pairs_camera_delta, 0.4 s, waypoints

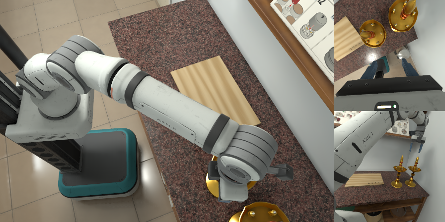R 132 165 601, 2 45 90, -6 89 -44, 70. Base. Camera 1060, -2 -45 -89

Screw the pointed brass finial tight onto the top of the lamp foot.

position x=-8 y=+6 z=-6 rotation rx=-0.1 ry=-0.3 rz=-0.3 | base forward=+0 left=+0 turn_left=+0.0
